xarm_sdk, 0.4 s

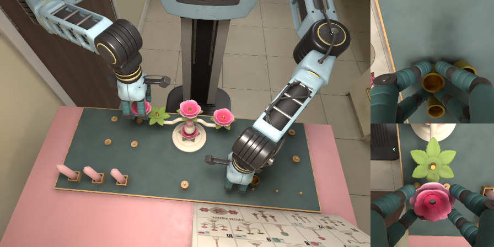R 458 -164 181, 0 0 -100, 100 4 0, 41, tips 19 -28 131, 19 29 131, -19 28 131, -19 -28 131. L 597 113 57, 0 0 -100, -100 8 0, 4, tips 19 11 130, 19 -9 131, -19 -8 130, -19 9 130. Base. Camera 783 -6 696, -48 -5 -87, -9 100 -1
right.set_servo_cartesian([458.0, -164.0, 181.0, -179.9, 0.1, 92.1])
right.set_gripper_position(310)
right.move_thumb(18.9, -28.0, 130.7)
right.move_index(18.6, 29.0, 131.2)
right.move_middle(-18.6, 28.3, 131.2)
right.move_ring(-18.6, -27.7, 131.1)
left.set_servo_cartesian([597.3, 113.4, 57.3, 180.0, -0.1, -94.9])
left.set_gripper_position(27)
left.move_thumb(18.6, 11.1, 130.4)
left.move_index(18.6, -8.7, 130.5)
left.move_middle(-18.6, -8.2, 130.2)
left.move_ring(-18.6, 8.7, 130.5)
base.move(0.0, 0.0, 0.0)

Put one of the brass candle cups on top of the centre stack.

right.set_servo_cartesian([458.1, -163.9, 181.0, -179.9, 0.1, 92.1])
right.set_gripper_position(198)
right.move_thumb(18.9, -24.6, 130.2)
right.move_index(18.6, 23.1, 130.3)
right.move_middle(-18.6, 22.3, 130.2)
right.move_ring(-18.6, -22.4, 130.2)
left.set_servo_cartesian([597.1, 113.6, 75.6, 180.0, 0.0, -94.9])
left.set_gripper_position(0)
left.move_thumb(18.7, 8.1, 129.4)
left.move_index(18.6, -5.3, 129.3)
left.move_middle(-18.6, -4.2, 128.2)
left.move_ring(-18.6, 5.2, 129.3)
base.move(-0.1, 0.1, 0.0)
